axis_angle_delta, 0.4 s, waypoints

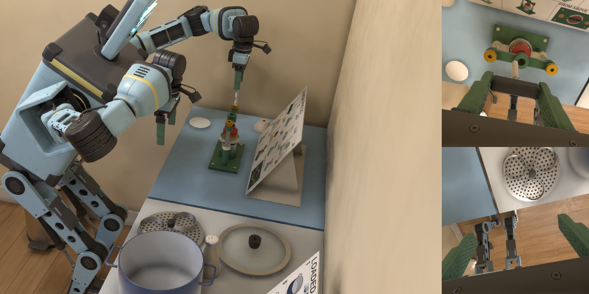R 385 -226 329, 0 0 -100, 0 -100 0, 110. L 530 208 314, 0 0 -100, 0 -100 0, 59. Base. Camera 713 -1543 1132, -11 84 -53, 98 18 9

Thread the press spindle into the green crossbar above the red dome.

right position: 0.0 0.0 0.0
left position: -0.6 -1.5 -1.3; rotation: -0.46 0.06 0.88 0.3; gripper: 5.1
base: 0.0 0.0 0.0
